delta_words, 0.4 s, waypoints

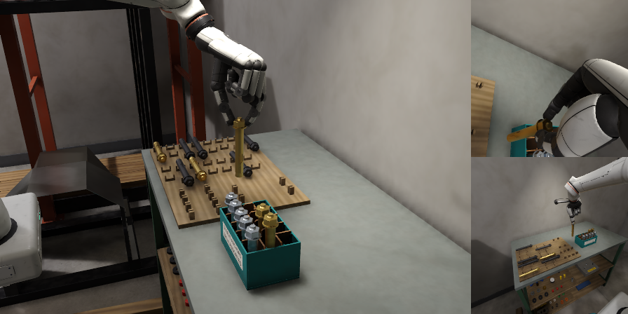R 2 296 904, -3 98 -18, 98 -1 -19, 8, tips 22 46 176, 22 86 177, 10 64 89, -14 61 79, -31 59 72. Base. Camera 553, -1 40 92, 100 3 0

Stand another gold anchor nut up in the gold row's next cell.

R right 32 down 1 near 144 tipnear 1 cw 1 close 8t501511497i502488496m500500500r500500500l501500500 B500500500
